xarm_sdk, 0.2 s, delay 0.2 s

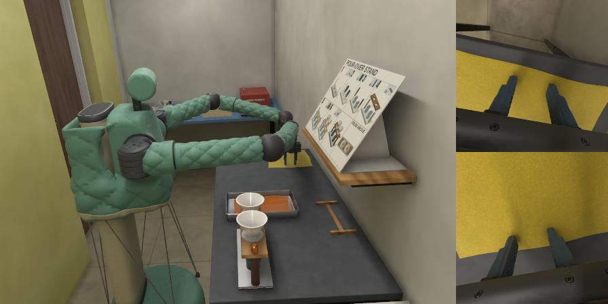R 818 256 840, 0 0 -100, 100 -8 0, 44. L 834 462 838, -1 0 -100, 100 -7 -1, 44. Base. Camera 398 -1450 1626, 4 93 -38, 100 -6 -6
right.set_servo_cartesian([817.7, 255.6, 839.9, -179.9, 0.0, 85.3])
right.set_gripper_position(342)
left.set_servo_cartesian([834.3, 461.9, 838.5, -179.7, 0.1, 85.8])
left.set_gripper_position(341)
base.move(0.0, 0.0, 0.0)

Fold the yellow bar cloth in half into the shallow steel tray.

right.set_servo_cartesian([817.1, 255.2, 832.4, -179.8, 0.0, 85.3])
left.set_servo_cartesian([834.4, 461.4, 831.7, -179.7, 0.1, 85.8])
